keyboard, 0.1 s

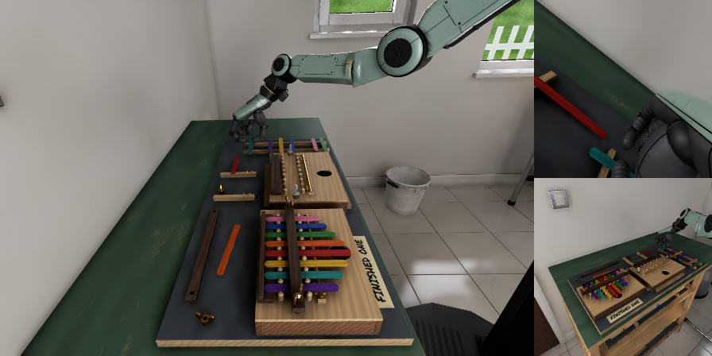R -71 380 893, 0 100 0, -100 0 1, 7, tips 23 38 129, 24 75 130, 8 52 89, -13 48 79. Camera 434, -1 50 86, 100 3 0

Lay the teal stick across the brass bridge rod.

> f7 s1 x1
